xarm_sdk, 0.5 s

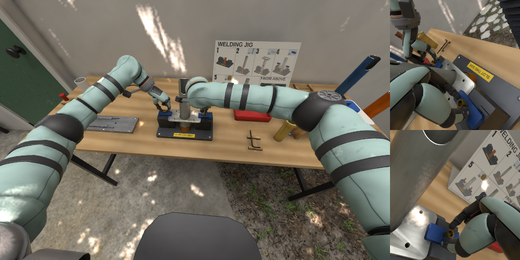R 571 1 925, 0 0 -100, 93 -36 0, 9, tips 13 24 104, 14 54 104, 6 38 53. L 571 184 926, 1 0 -100, 13 99 0, 9, tips 14 -24 103, 13 -54 105, 5 -38 53. Base. Head 5 45. Camera 145 8 1352, 60 6 -79, 8 -100 -1
right.set_servo_cartesian([571.0, 1.1, 924.6, -179.9, 0.0, 68.8])
right.set_gripper_position(93)
right.move_thumb(12.7, 24.4, 103.8)
right.move_index(14.0, 53.8, 104.4)
right.move_middle(5.6, 37.9, 53.2)
left.set_servo_cartesian([571.0, 184.1, 925.9, 179.8, 0.4, 172.4])
left.set_gripper_position(94)
left.move_thumb(13.6, -24.4, 103.4)
left.move_index(13.3, -53.8, 104.8)
left.move_middle(5.5, -38.1, 52.9)
base.move(0.0, 0.0, 0.0)
head.move(4.6, 44.7)

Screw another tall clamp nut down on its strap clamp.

right.set_servo_cartesian([570.6, 1.0, 924.1, -179.9, 0.1, 86.3])
right.set_gripper_position(151)
right.move_thumb(12.7, 20.5, 104.8)
right.move_index(13.0, 57.7, 104.9)
right.move_middle(5.6, 37.0, 60.9)
left.set_servo_cartesian([570.6, 184.5, 926.1, 179.8, 0.3, 190.2])
left.set_gripper_position(159)
left.move_thumb(12.8, -20.6, 104.5)
left.move_index(12.3, -57.3, 104.8)
left.move_middle(5.5, -37.9, 58.5)
head.move(4.5, 44.8)
